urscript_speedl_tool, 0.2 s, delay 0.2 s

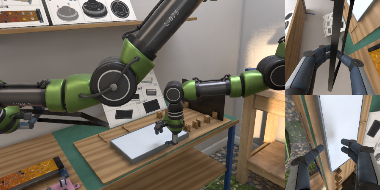R 61 478 809, -33 82 47, -47 -58 67, 43, tips 0 -31 145, 12 30 147, -12 30 147. L -361 256 641, 27 25 93, -7 97 -24, 0, tips 0 8 144, 12 -6 146, -12 -6 146. Base. Camera 556, -2 33 94, 100 6 0

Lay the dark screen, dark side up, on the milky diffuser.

speedl(in_tool([-0.059, 0.077, -0.004, 0.25, 0.11, -0.43]), a=5) # right
rq_move(183) # right
set_thumb([0.000, 0.021, 0.006]) # right
set_index([0.000, -0.027, 0.000]) # right
set_middle([0.000, -0.024, 0.000]) # right
speedl(in_tool([0.000, 0.000, 0.000, 0.00, 0.00, 0.00]), a=5) # left
rq_move(255) # left
set_thumb([0.000, 0.000, 0.000]) # left
set_index([0.000, 0.000, 0.000]) # left
set_middle([0.000, 0.000, 0.000]) # left
set_base([0.000, 0.000, 0.00])
